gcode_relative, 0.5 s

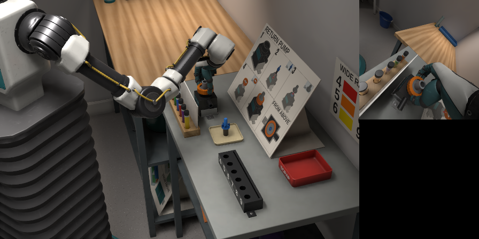R 513 -324 101, 0 0 -100, 50 87 0, 50, tips 14 14 124, 24 78 125, 6 79 125, -10 43 56, -22 42 51. Base. Camera -807 -1240 1098, 64 51 -58, 59 -81 -6

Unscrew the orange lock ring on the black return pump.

G91 G1 X0.6 Y0.4 Z0.5 A0.1 B0.1 C22.9 S35.0
M100 (thumb) -0.7 -5.6 1.5
M100 (index) 0.5 2.2 0.1
M100 (middle) -0.3 3.1 1.1
